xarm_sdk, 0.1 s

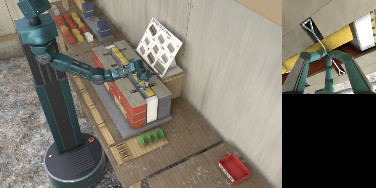R 270 556 1030, 0 -2 -100, 49 -87 1, 10, tips 0 -16 153, 6 4 151, -14 8 153. Base. Camera 1457 -116 2245, -64 35 -68, 48 88 0
arm.set_servo_cartesian([269.8, 555.6, 1030.0, 179.2, 0.5, 29.4])
arm.set_gripper_position(58)
arm.move_thumb(0.0, -16.3, 152.5)
arm.move_index(6.1, 3.5, 151.5)
arm.move_middle(-14.5, 8.4, 153.2)
base.move(0.0, 0.0, 0.0)

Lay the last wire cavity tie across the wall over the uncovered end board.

arm.set_servo_cartesian([269.3, 555.0, 1027.8, 179.2, 0.5, 29.4])
arm.set_gripper_position(48)
arm.move_thumb(0.0, -11.8, 150.7)
arm.move_index(-11.5, -7.2, 138.8)
arm.move_middle(-9.7, 5.5, 151.2)
base.move(-0.2, 0.0, 0.0)
